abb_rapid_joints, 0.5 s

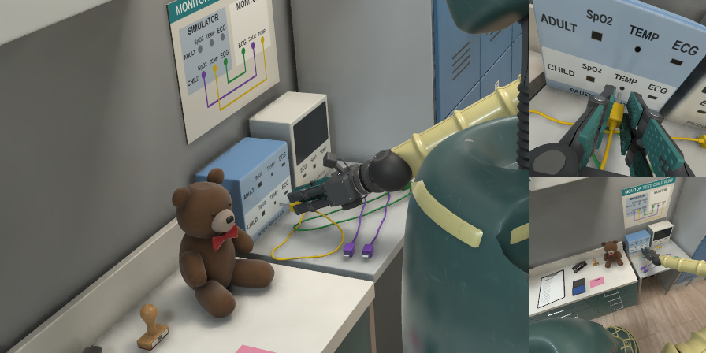R joints 103 49 53 108 -4 22 105, 876 -157 70, 77 48 -41, 53 -85 0, 18. Torso joints 664. Base. Camera -629 703 905, 81 -42 -41, -50 -86 -10
MoveAbsJ [102.8,49.3,53.5,107.6,-4.3,21.6,104.7], vmax, fine, tool0;
g_MoveTo 18.0;
Set_torso [664.4];
Set_base [0.0,0.0,0.0];

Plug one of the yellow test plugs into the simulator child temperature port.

MoveAbsJ [103.0,48.3,53.5,105.7,-3.5,19.7,104.8], vmax, fine, tool0;
g_MoveTo 9.3;
Set_base [0.1,0.0,0.0];
